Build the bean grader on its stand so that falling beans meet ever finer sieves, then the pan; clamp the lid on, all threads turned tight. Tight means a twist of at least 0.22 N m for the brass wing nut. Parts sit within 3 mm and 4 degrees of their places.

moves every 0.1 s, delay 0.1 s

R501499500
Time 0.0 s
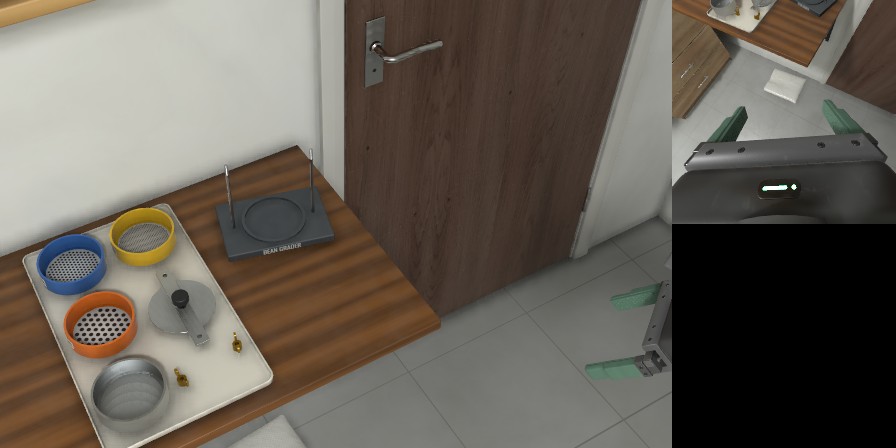C547 R584730416437570532545500589110e703676355

R501497500
R501492500e500492500
R501484500e500483500
R501477500e500478500
R501473501e500478500
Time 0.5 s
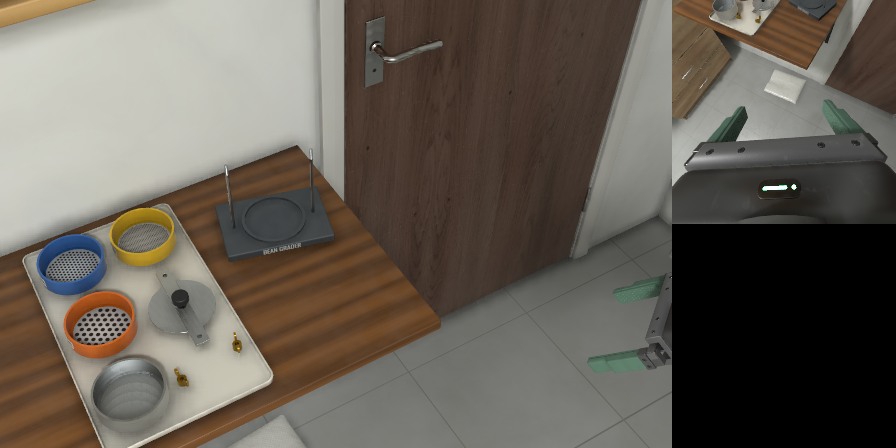C547 R584725416437570532545500589110e703673355

R501474501e500479500
R501478500e500480500
R501481500e500480500
R501480500e500480500
R501479500e500480500
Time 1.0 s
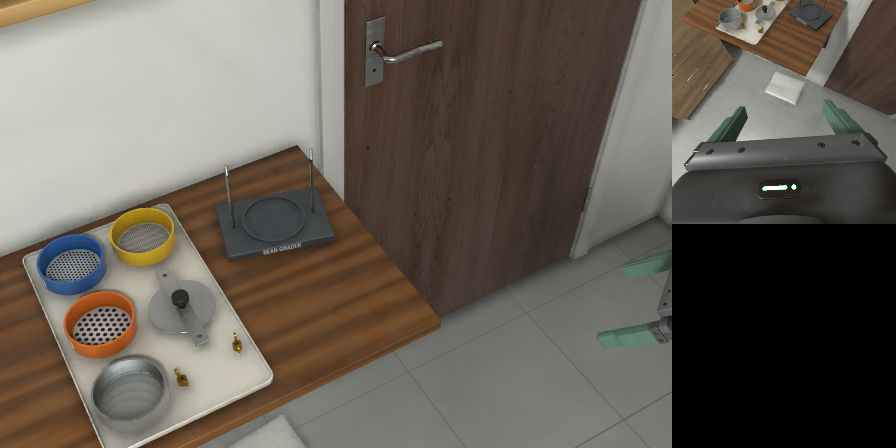C547 R584712416437571532545500589110e703661355

R500480500e500480500
R500485500e499480500
R501493500e499486500
hold
hold
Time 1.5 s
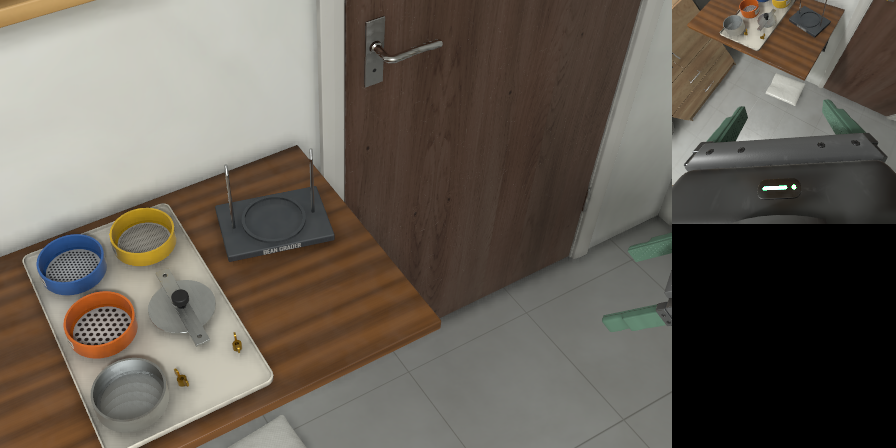C547 R584705416437571532545500589110e703651355

hold
hold
hold
B502499502
B506497506
B511495512
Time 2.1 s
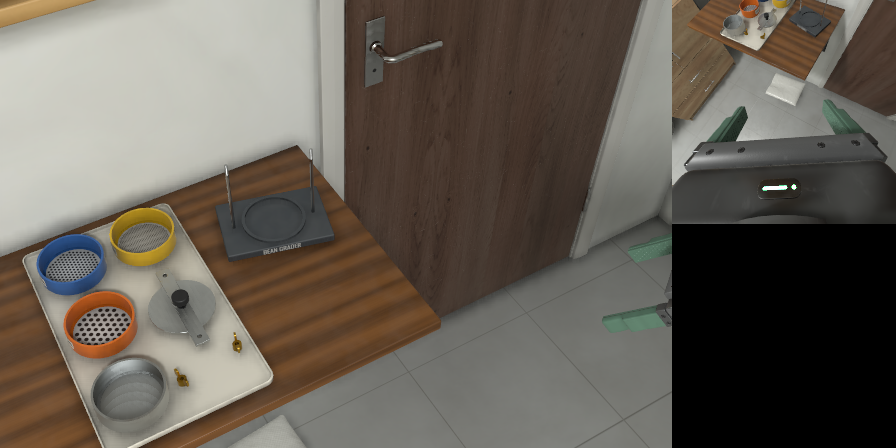C547 R584705416437570532545500589110e703651356

B515493517
B520491522
B525489527
B530487532
B534485536
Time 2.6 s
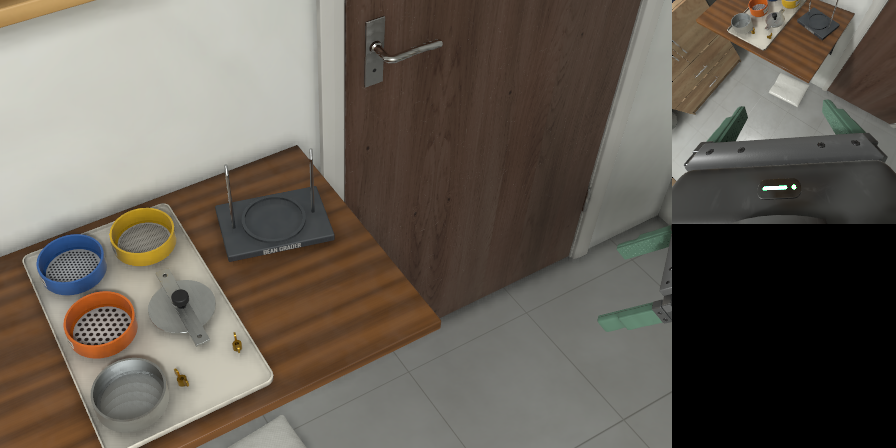C547 R581705417434570527538500593110e704651365

B538483541
B542482545
B546481550
B549479553
B553478557
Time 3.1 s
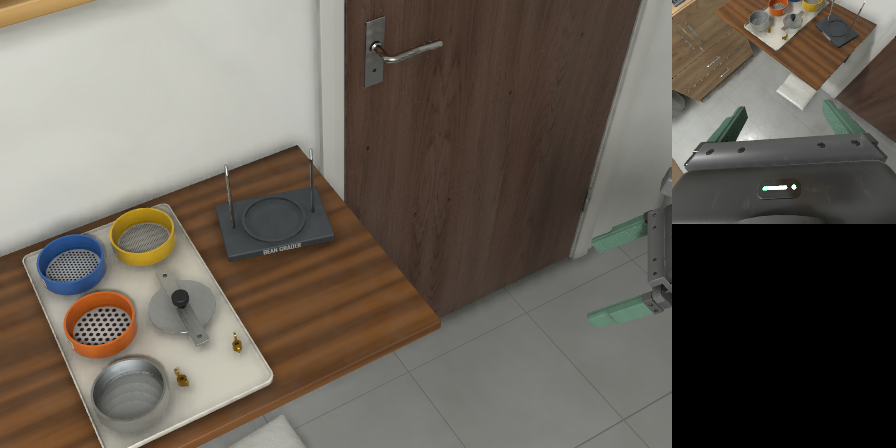C547 R576705418431570515521500598110e706651387

B556477560
B559476563
B561475566
B563474568
B565474570
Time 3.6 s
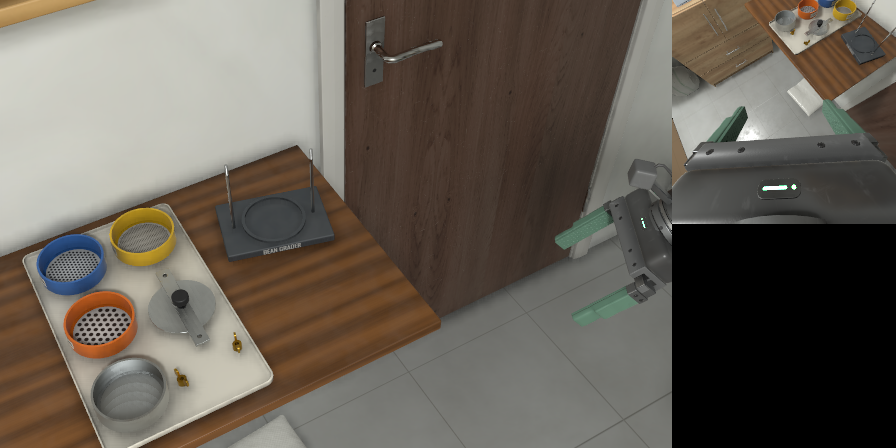C547 R568705419429570499498500600110e702651418

B567474571
B568473572
R499500501 B569472573
B569472574
B569473574
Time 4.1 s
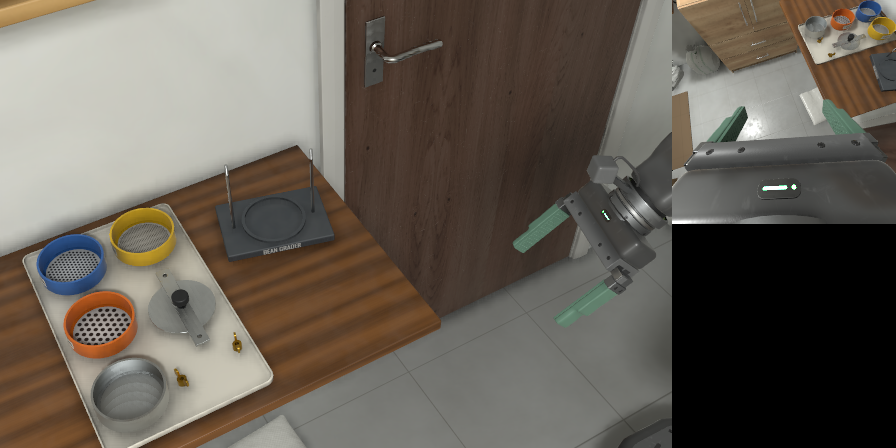C547 R559705417431570481474500596110e688651452

B569473574
B568473573
B567473572
B566474570
B564474568
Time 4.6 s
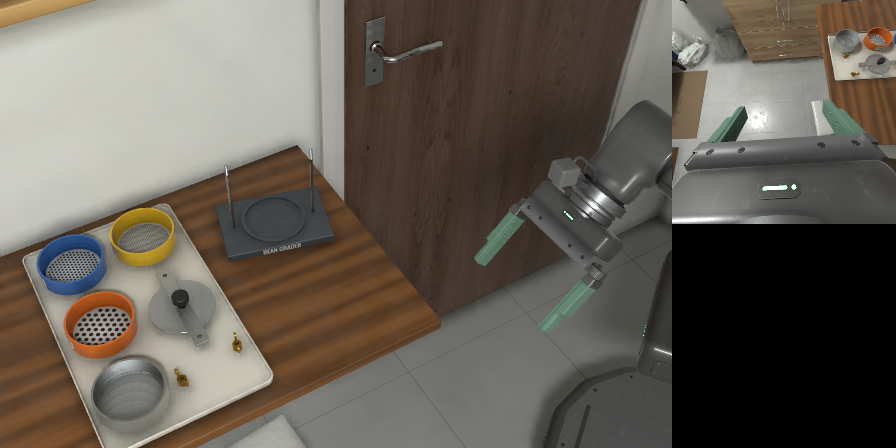C547 R550705413440570462446500584110e664651482

B562475566
B559476564
B557477561
B554478558
B550479555
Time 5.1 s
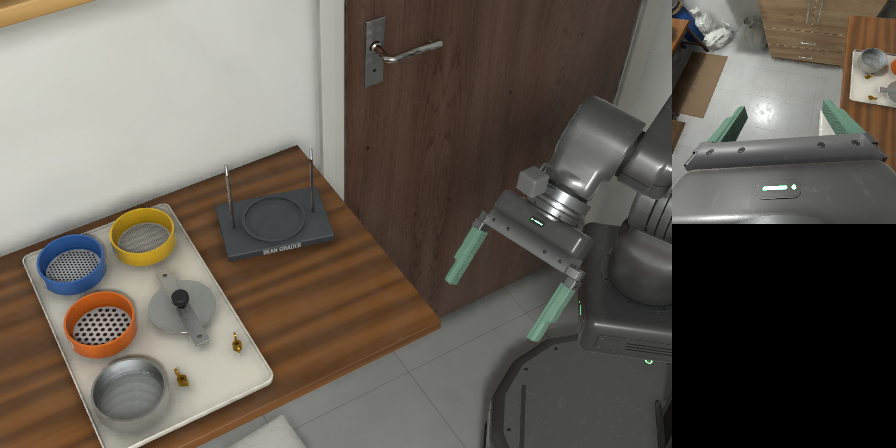C547 R544705408450570449429500570110e637651502

B547480551
B543481546
B539483542
B535485538
B531487534
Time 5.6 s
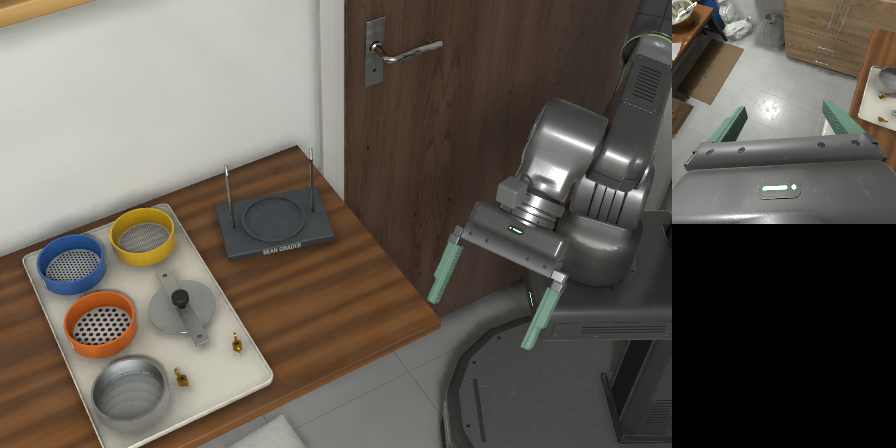C547 R540705402461570440416500554110e614651513

B526488528
B521490523
B517492518
B512495514
B507497508
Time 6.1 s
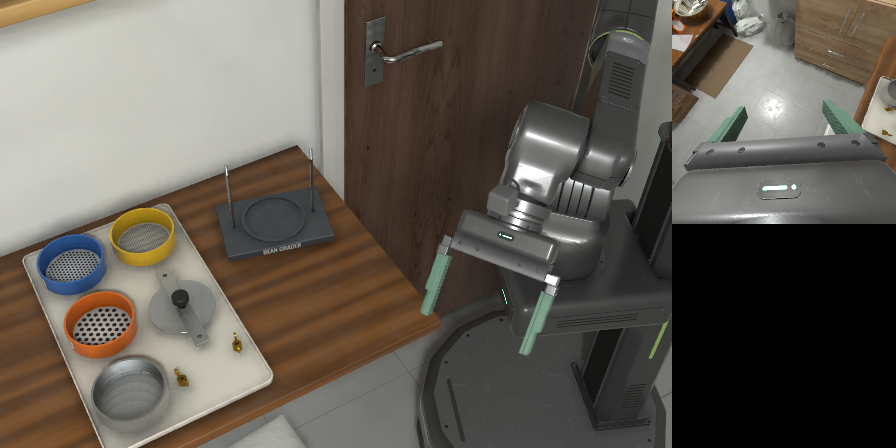C547 R538705399467570437411500546110e601651517

hold
hold
hold
hold
R497501501500501500495
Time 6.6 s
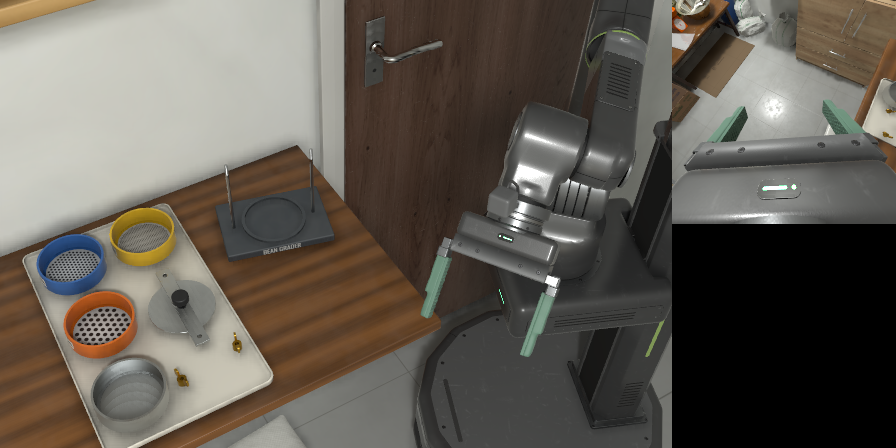C547 R538705398468570437411500545110e599651517

R486506502499504500500
R473513504499509501488
R461519505499513501500
R454523506498515501492
R451525507498516501500
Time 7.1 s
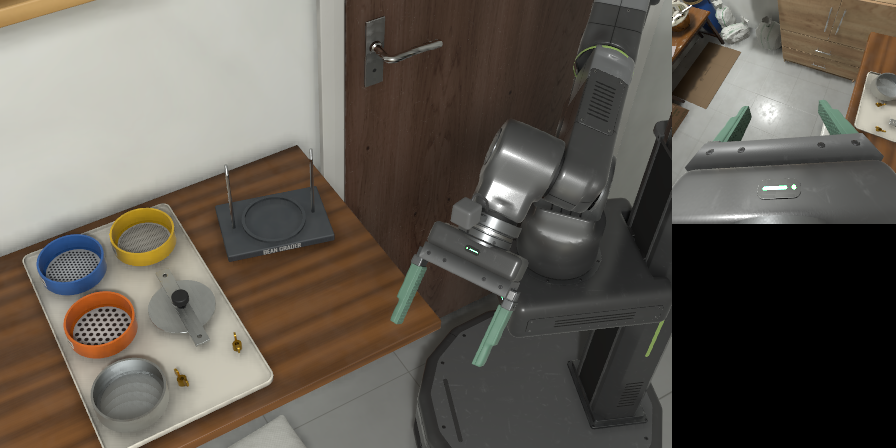C547 R525711400458569441419500558091e597652512

R451524507499517501492
R451524507499517502500
R451524507499516502493
R451524507499516502500
R451524507498517502493
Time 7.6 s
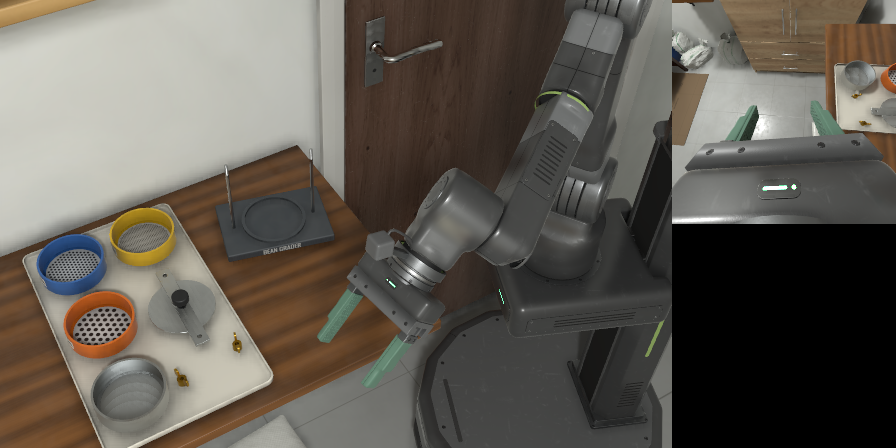C547 R498725403441567455440500580075e588654498

R452524508498517502500
R452523508499516502492
R452523508500516503500
R453524508499517503493
R453524508499517502500
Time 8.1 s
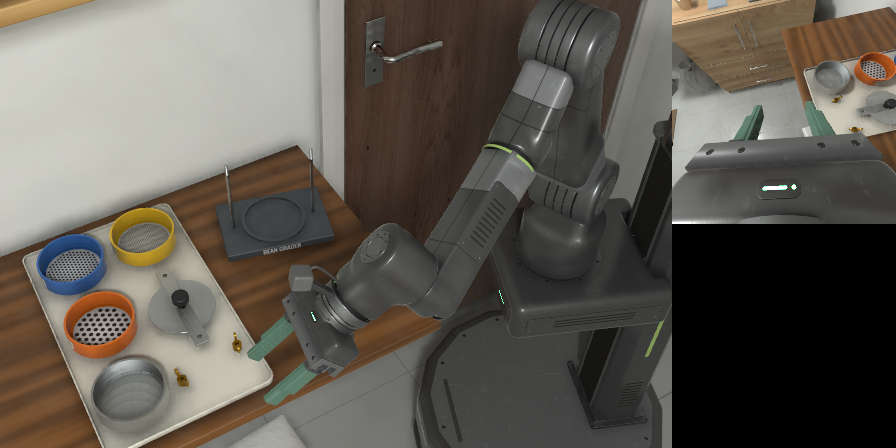C547 R472739406428564475467500594053e573662482

R453523509499516502492
R454523509500516502500
R454523509500516503493
R454523508500516503500
R455523508500516502492
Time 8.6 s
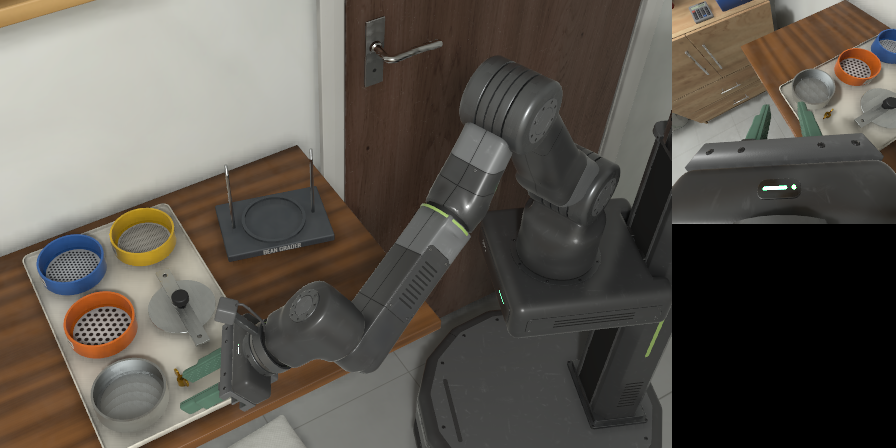C547 R446752409421562498497500600038e555676468

R455523508500516502500
R456522508500516503495
R462520507500514502500
R471516507500511502500
R484507504500506501500
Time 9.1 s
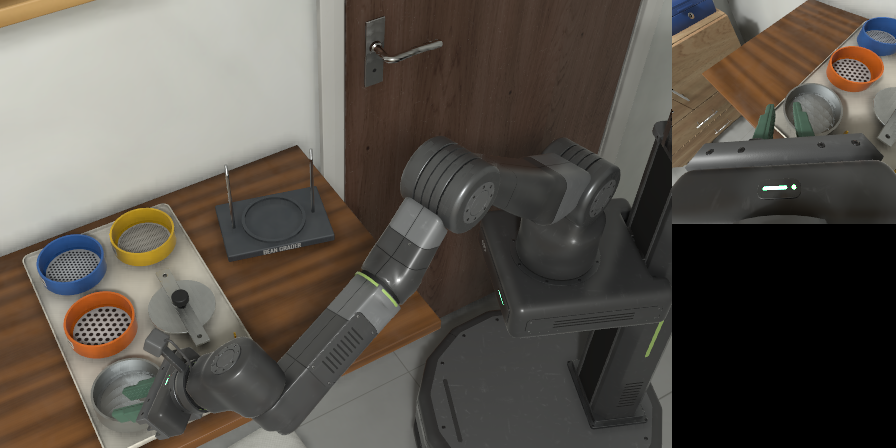C547 R422765413422560521526500597025e537699456

R496501502
hold
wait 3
R501498501
hold
hold
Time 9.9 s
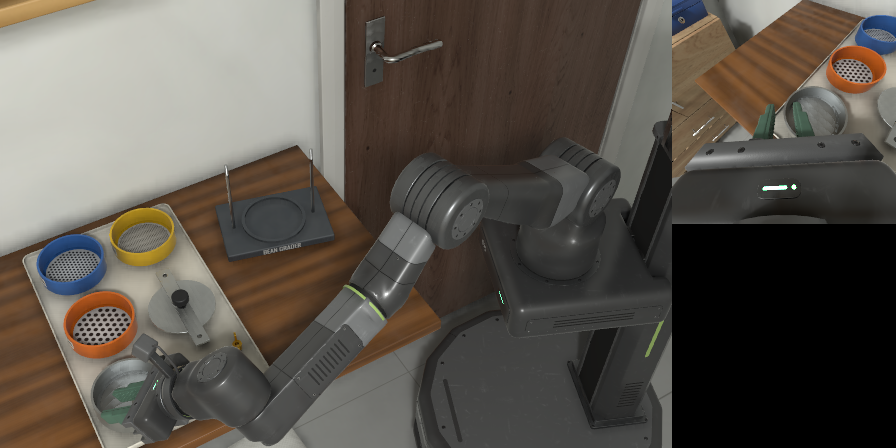C547 R420766413423559523529500596025e533705454

R501498501
hold
hold
R492509504
R485519506
R486525506
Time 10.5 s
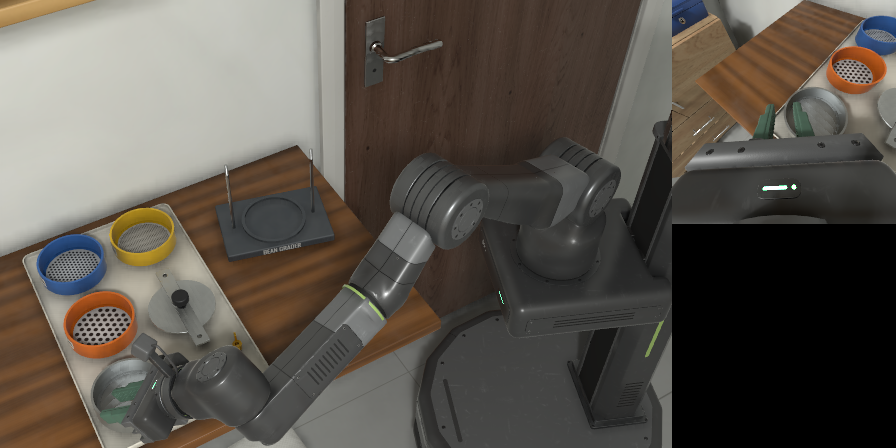C547 R419767413423559523529500596025e532706454

R494523503500500501500
R499516502
R500508501
R501503501
hold
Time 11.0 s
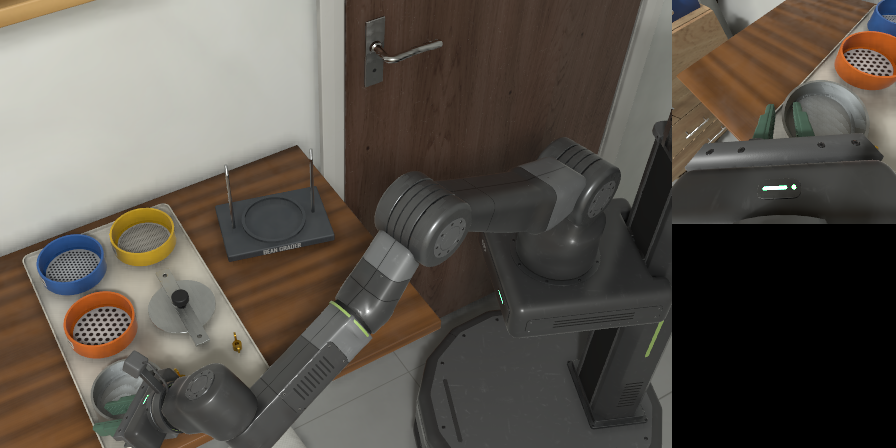C547 R414778415422559523529500596025e528713453

hold
R501498501500500500475
hold
hold
hold
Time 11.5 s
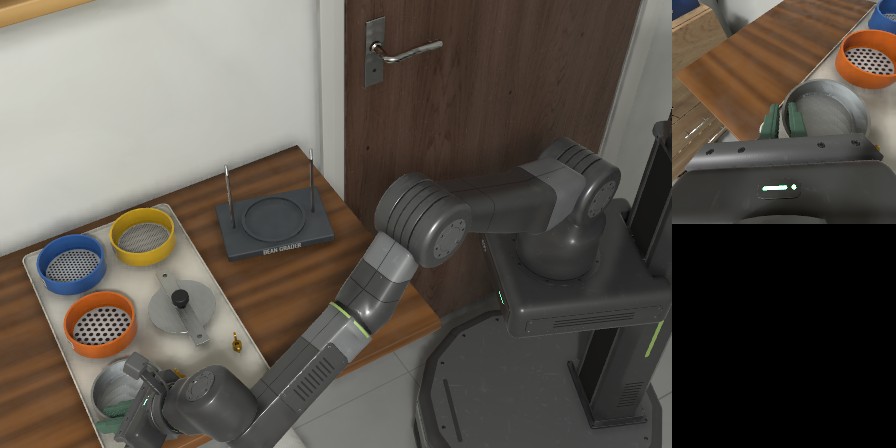C547 R415778415422559523529500596007e528713453

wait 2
R501497501
R501485501
R501471501
R501464501
R501467501
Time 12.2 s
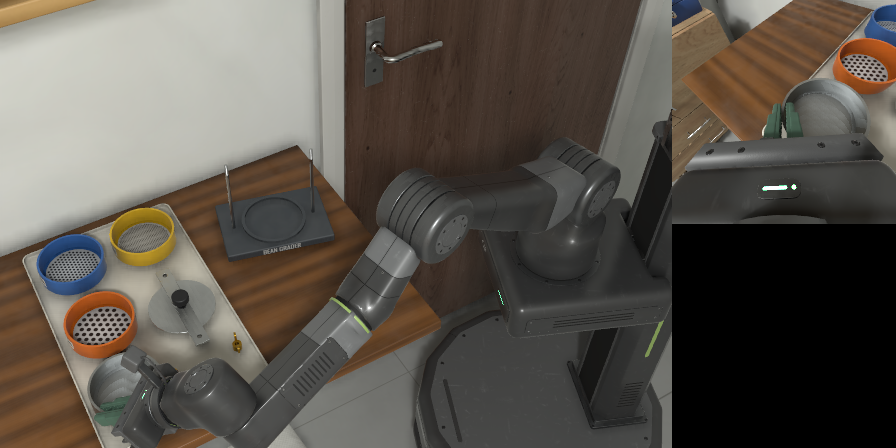C547 R414772415422559523529500596006e529711454

R501480501
hold
hold
hold
R508493515500501500500
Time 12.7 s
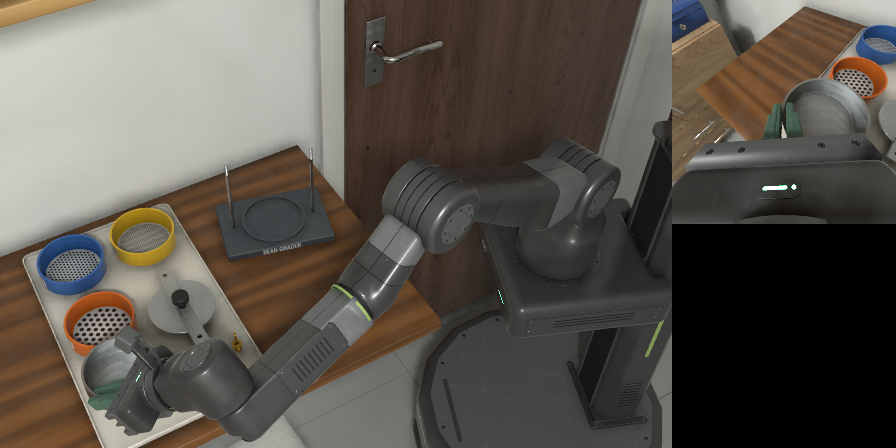C547 R414764415422559523529500596006e531708455

R515488528500502500500
R520482539500503500500
R522482545500504500500
R523481548500505500500
R524481547500505500500
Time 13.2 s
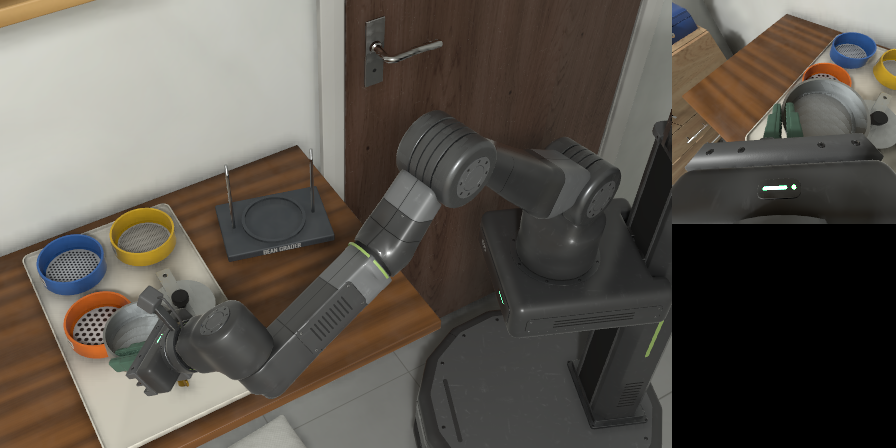C547 R422758430423558526532500595006e536692464

R524481547501504499500
R524480547501504499500
R524480547500505500500
R524481547500505500500
R524481547500504500500
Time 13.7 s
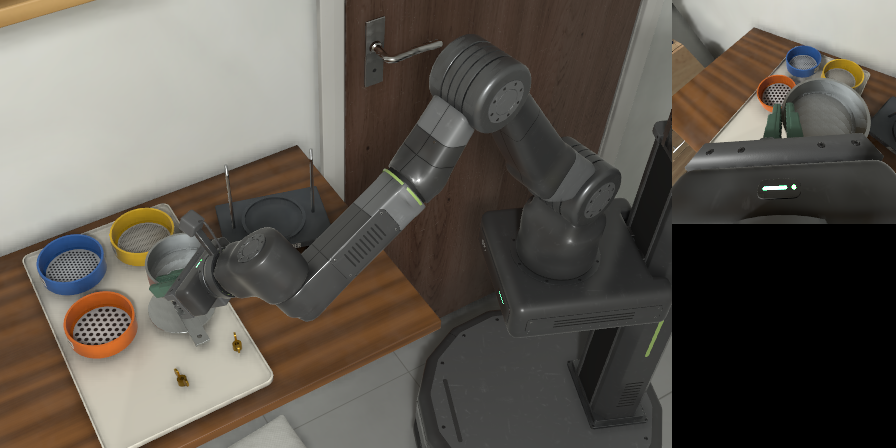C547 R433749453425559532539500592006e547674480

R524481547500504500500
R524481547500504500500
R523481547501504500500
R524481547501505500500
R524482546500505499500
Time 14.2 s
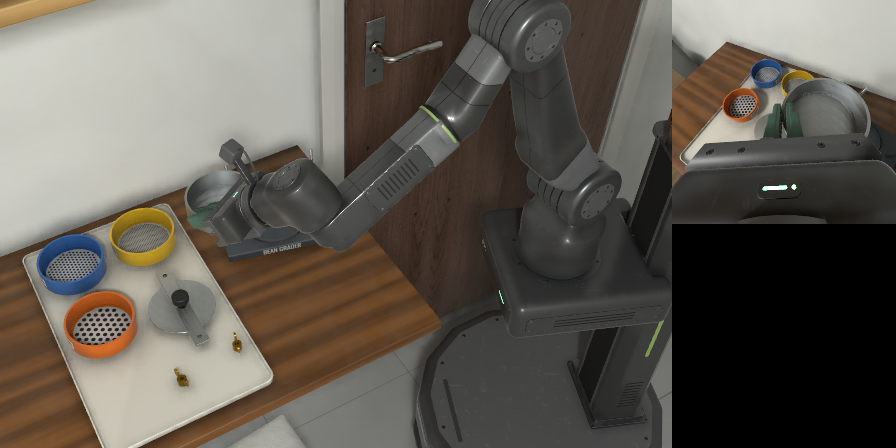C547 R446738481428558538546500589006e560662495

R524484547500504499500
R524488547500504500500
R521505539500504500500
R516525529501503500500
R508542516
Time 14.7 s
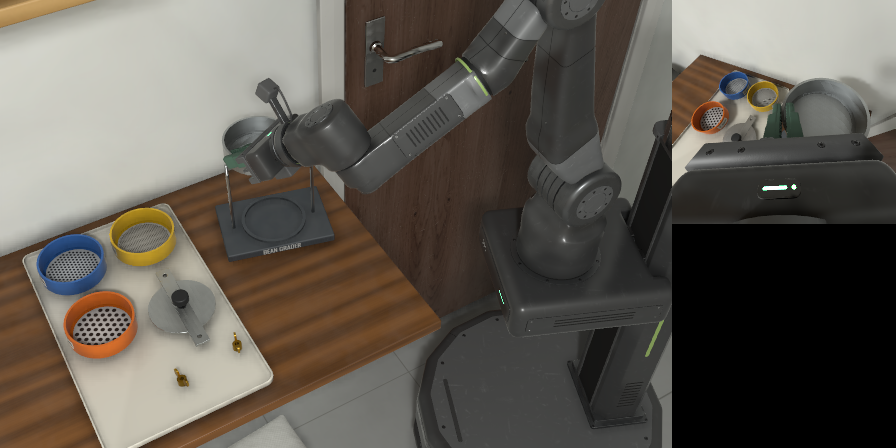C547 R458733505431559543553500585006e573655507

R503550506
R501553501
R501552500
R501545500
R501536500
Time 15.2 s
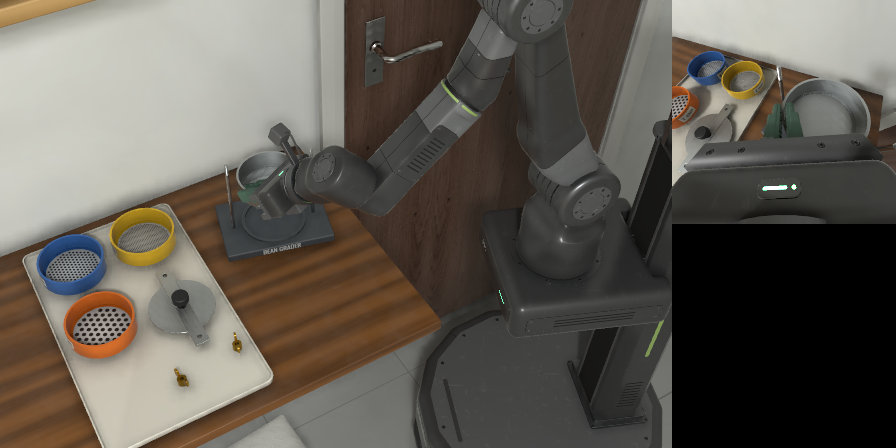C547 R460756509432558544554500584006e560660504

R501520500
hold
hold
hold
R502505501
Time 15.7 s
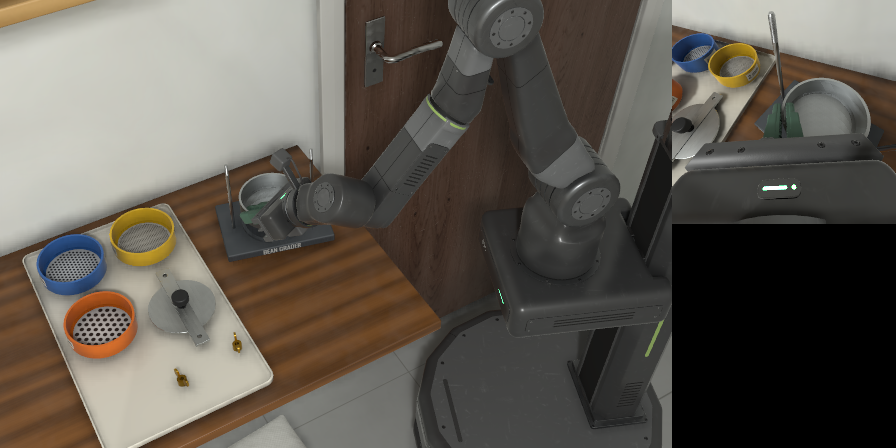C547 R460769509432559544554500584006e553664503

R503511501500499500500
R502511501
R501507501
R501505500
R501505500
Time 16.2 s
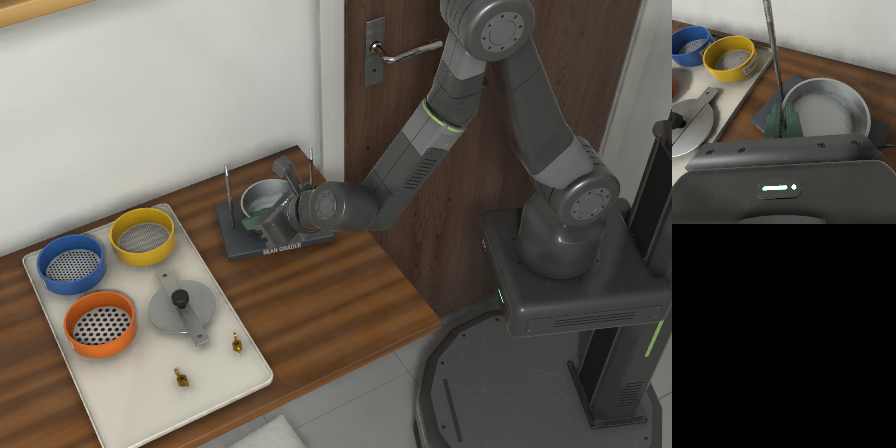C547 R461773509432559543553500585006e550665503

R501503500
hold
hold
R501499501500499500518
hold
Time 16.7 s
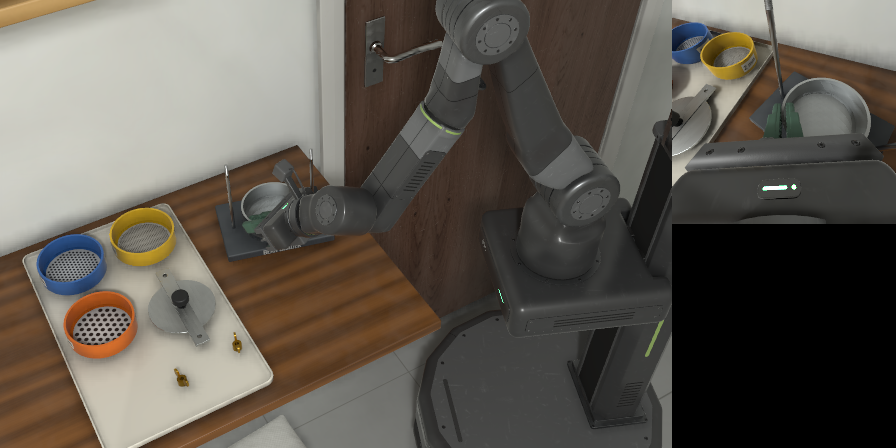C547 R461775509431559543553500585006e548666503

hold
hold
R501497500
R502485497
R501473491
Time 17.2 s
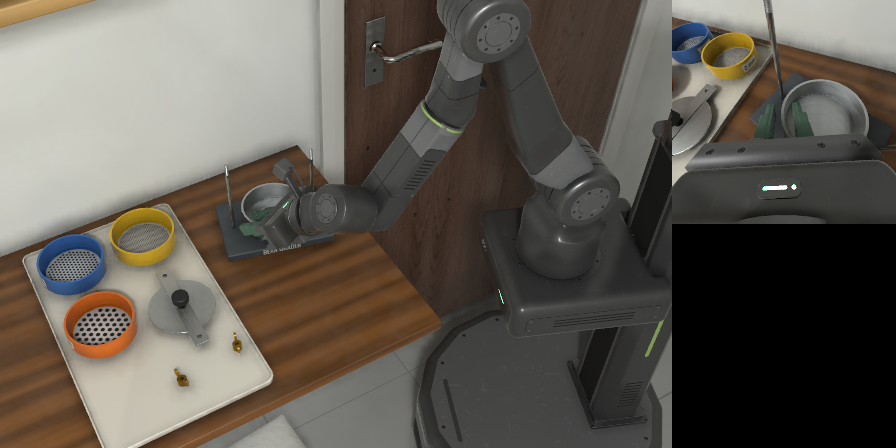C547 R461775509431559543553500585024e549666503

R489474479499498500500
R473483468499495500500
R460492469500494500500
R452497477500494500500
R448500487500494500500
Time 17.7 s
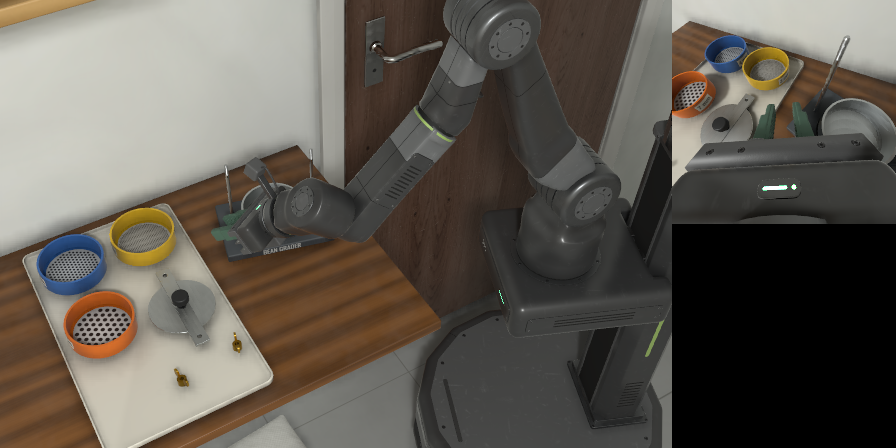C547 R448765496429559538547500588024e551665499

R447502495500494500500
R446503500500494501500
R447503501500494501500
R454502502500495500500
R463502502499496500500
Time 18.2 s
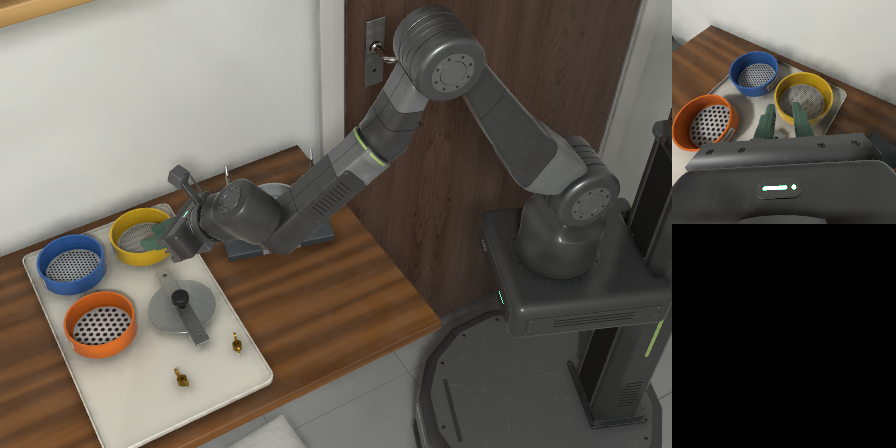C547 R419766493425559530537500593024e534677497

R479500502
hold
R501498500
hold
hold
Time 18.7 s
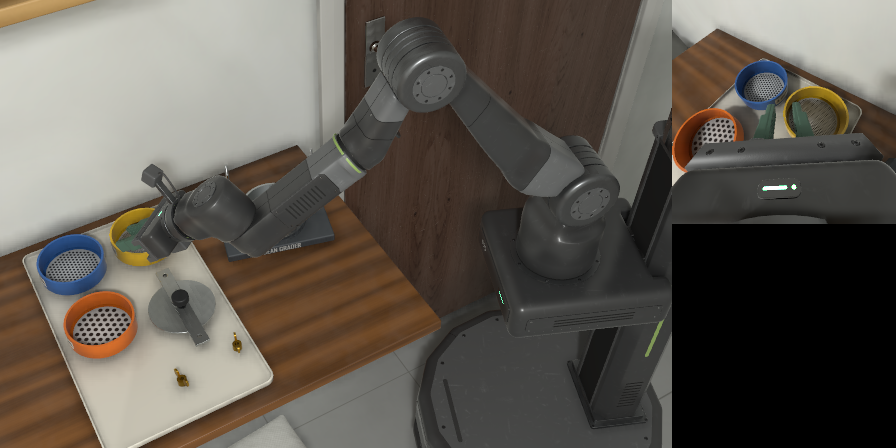C547 R411767493425560528535500594024e528682497

hold
R494508504
R487518506
R488524505
R495522502
R500514501
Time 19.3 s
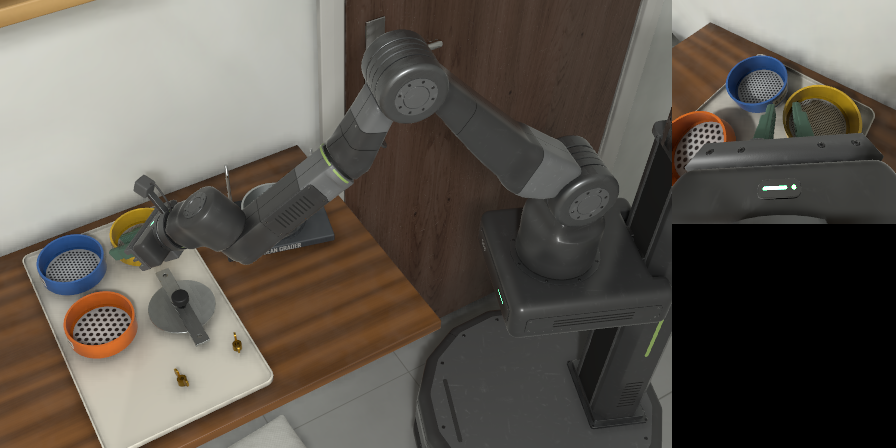C547 R407774495425560528535500594024e523687497

R501508501
hold
R501500500
hold
R501499500500500500476
hold
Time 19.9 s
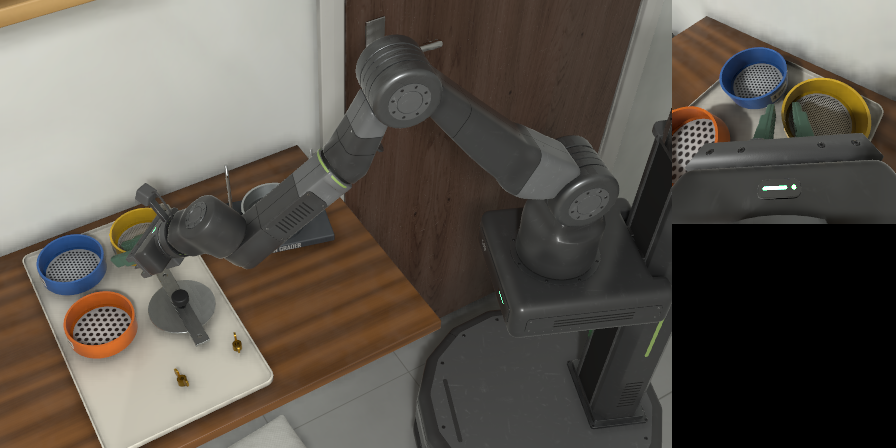C547 R407778495425560528535500594024e521689497

hold
hold
hold
hold
R501491501
R501478501
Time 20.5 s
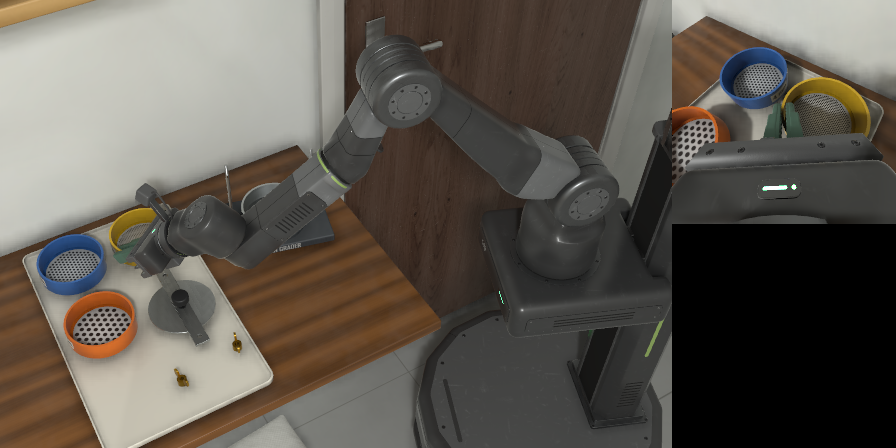C547 R407778495425560528535500594006e521689497

R501468500
R501465500
R501473500
R501487501
hold
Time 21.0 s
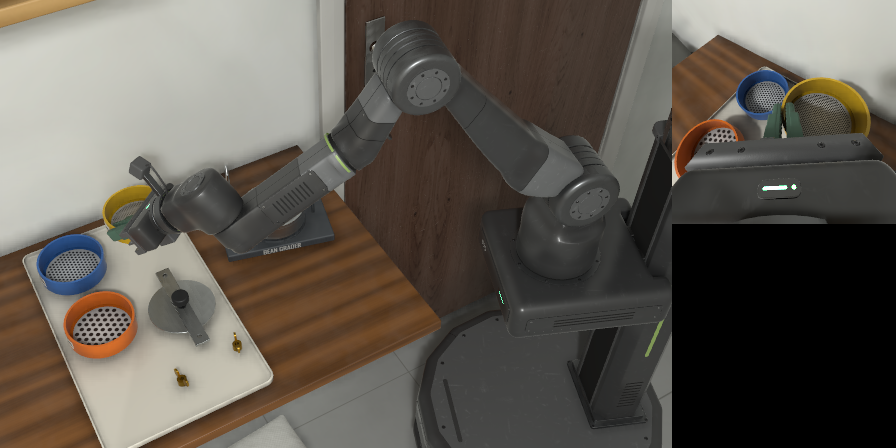C547 R407764495425560527535501594006e527683497

hold
hold
R508486502501501500500
R514471504501502500500
R520459505500503500500
R523455506500504500500
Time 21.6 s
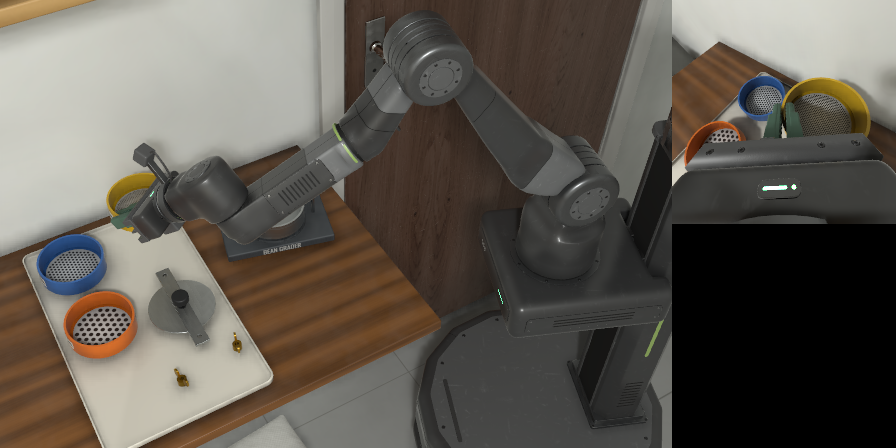C547 R410756496425559529536500593006e531679497

R525453506500504500500
R527454507500505500500
R533459509500505500500
R540466510500505500500
R546476512500505500500
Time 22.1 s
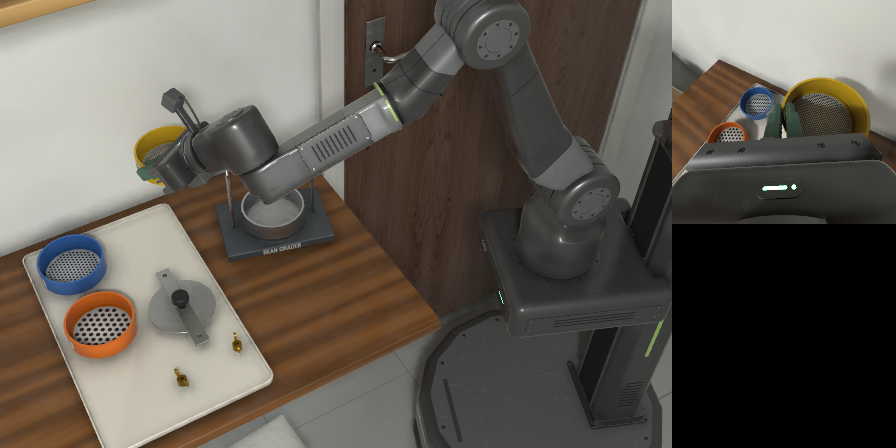C547 R426733500428559535544500590006e548666500

R549485513500505500500
R551493513501504500500
R551500513501504500500
R546512512500504499500
R538524510500503499500
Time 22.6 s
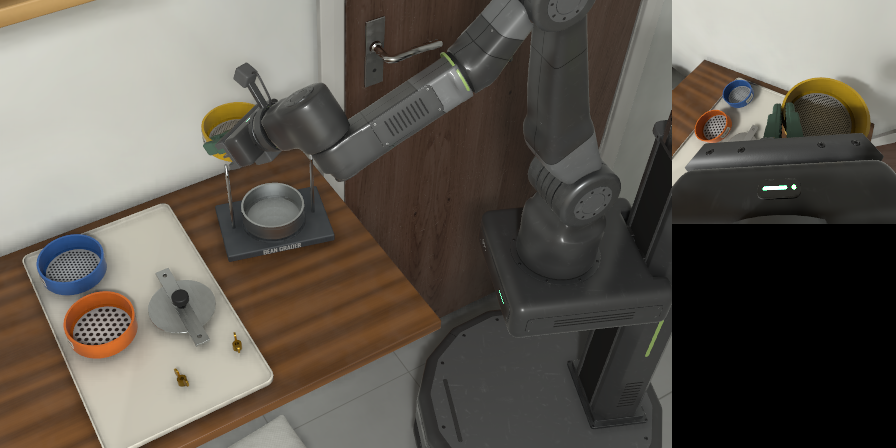C547 R452728507430559541551500586006e570656507

R524534507500502500500
R511541503
R503544501
R501545500
R501544500
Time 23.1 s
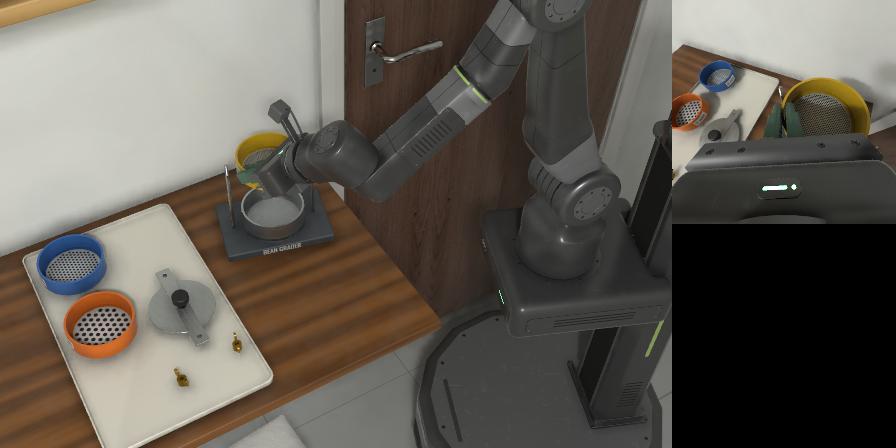C547 R461748509432559543553500585006e569657507

R501541500
R501531501
R501521501
R501513500
R501509500
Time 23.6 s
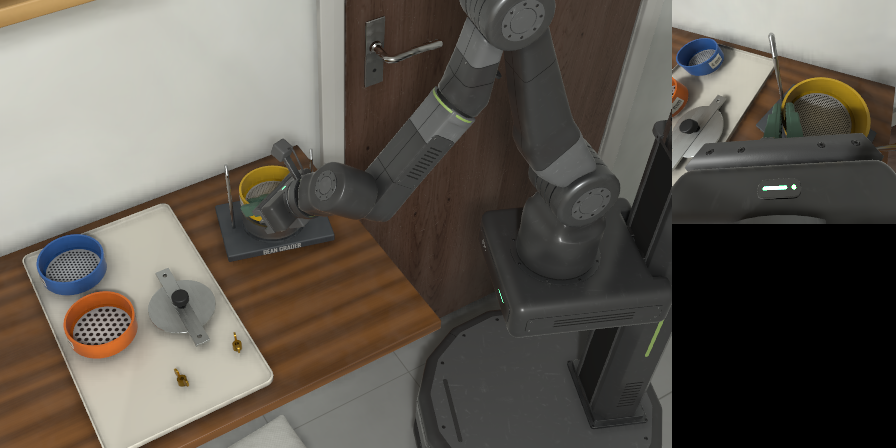C547 R461766509432559543553500585006e556662504

hold
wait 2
R501500501500500500518
hold
R501499500
R501499500
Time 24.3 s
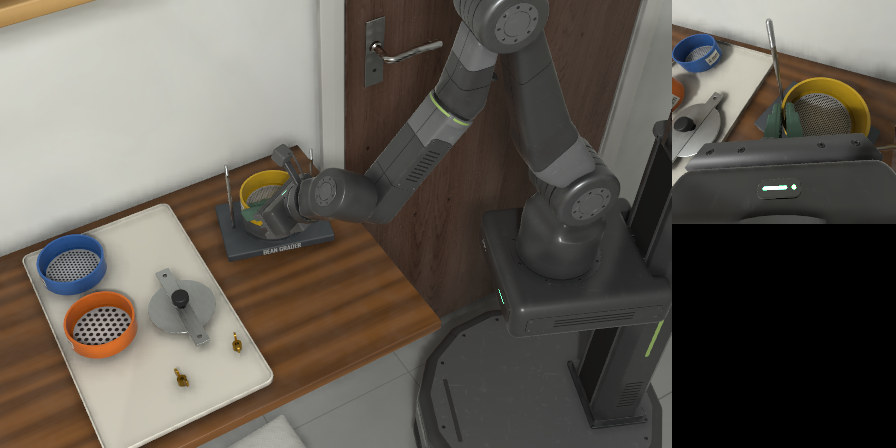C547 R461768509432559543553500585006e554663504

hold
hold
R502492499
R505478496
R502469488500499500500
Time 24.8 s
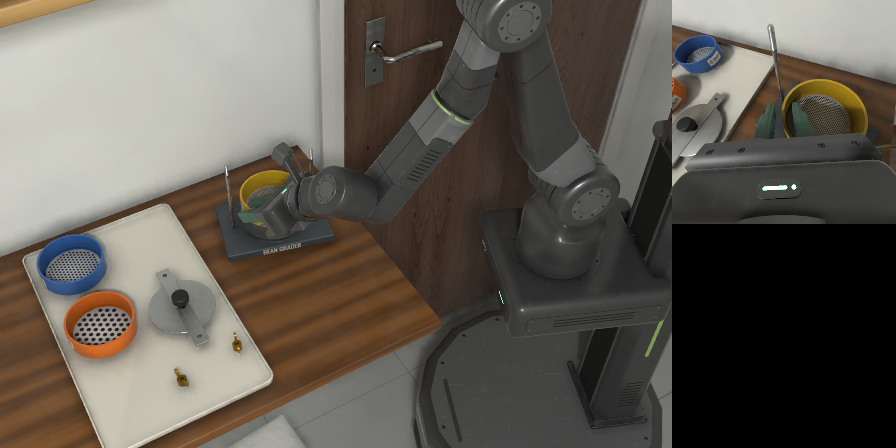C547 R461767509432559543553500585024e555662504

R493469475500497500500
R477478470500496500500
R461490476500495500500
R451500483500495500500
R449504486500495501500
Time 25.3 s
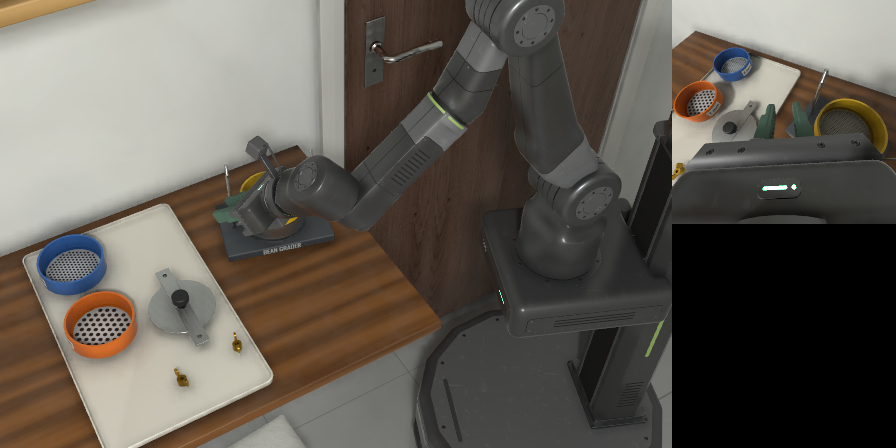C547 R449755497429560538547500588024e558662501

R449506485500495501500
R449507486500496501500
R449509486500496501500
R450510486500495501500
R450510486500495501500
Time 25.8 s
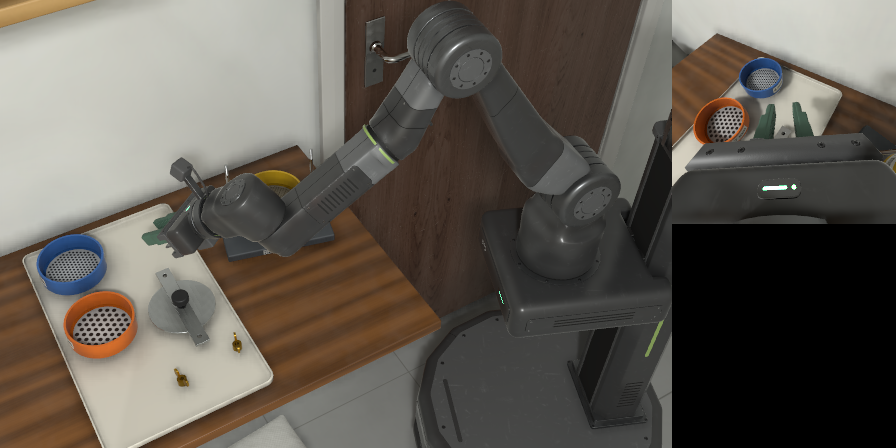C547 R421759488426559532540500592024e539674494

R450510486500495501500
R450510486500495501503
R450510486500495501500
R453509487500496501500
R460508489500496501500
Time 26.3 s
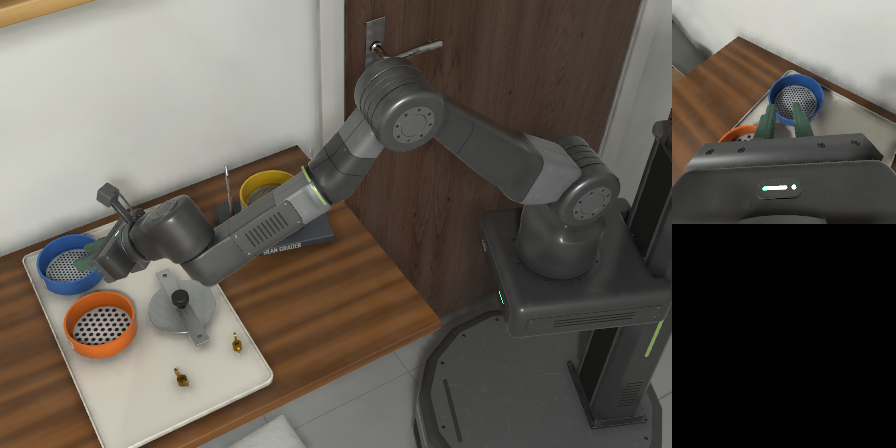C547 R394765480423559526532500595024e521692488

R474505492
R489501497
hold
hold
hold
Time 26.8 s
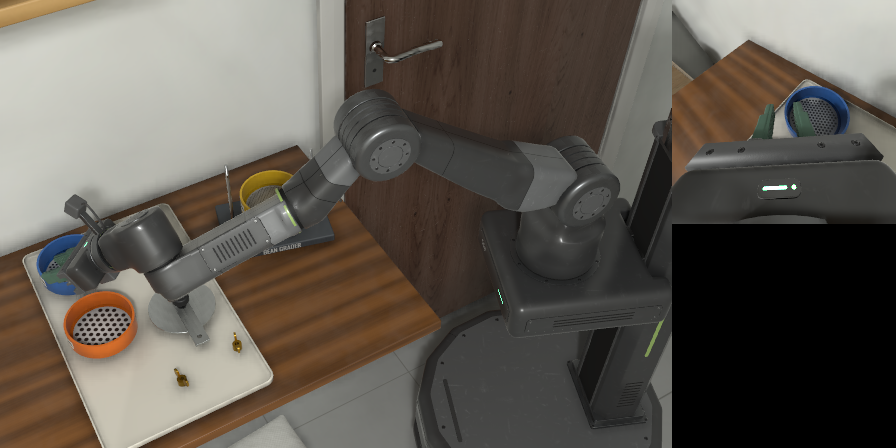C547 R385767477422558524529500596027e514704486

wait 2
R493508504
R486517507
R488523506
R495521503500500500500
R499515502
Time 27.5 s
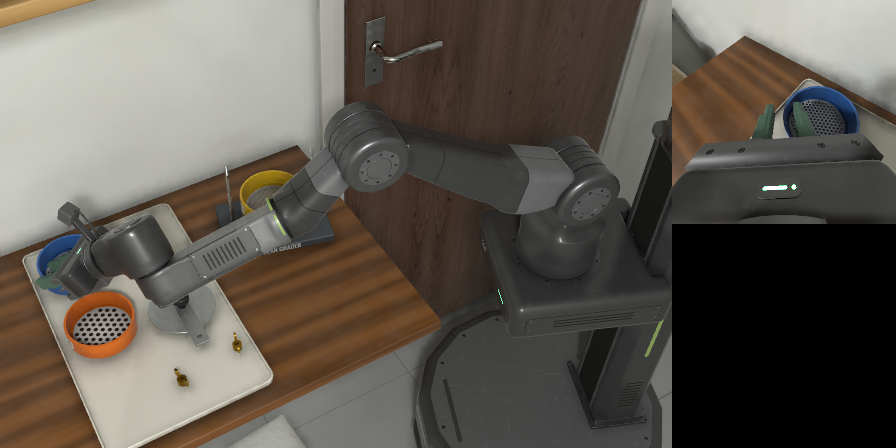C547 R380774478422558524529500596027e510710486

R500508501
hold
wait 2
R501499501500500500473
hold
hold
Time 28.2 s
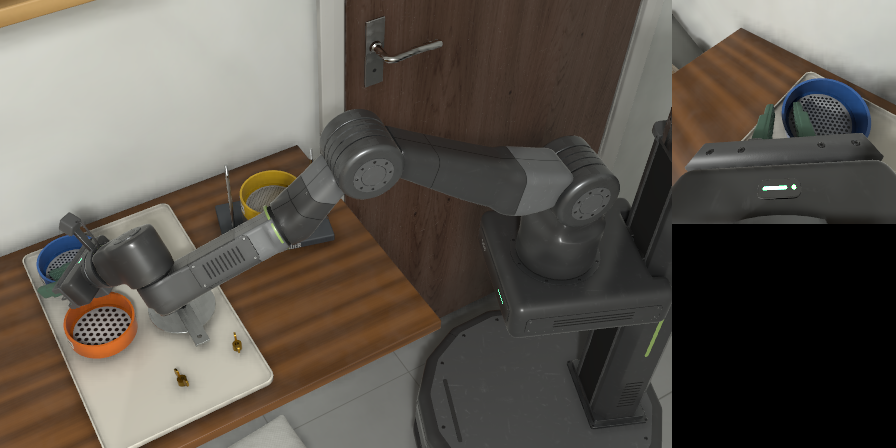C547 R380778479422558524529500596027e508713486

hold
hold
hold
R501492500
R501478500
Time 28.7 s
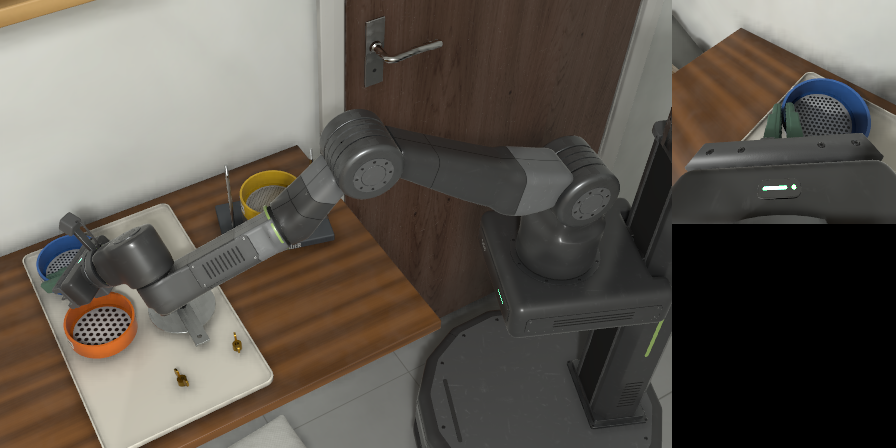C547 R380778479422558524529500596006e508713486

R502467500
R502464501
R501473501
R501486501
hold
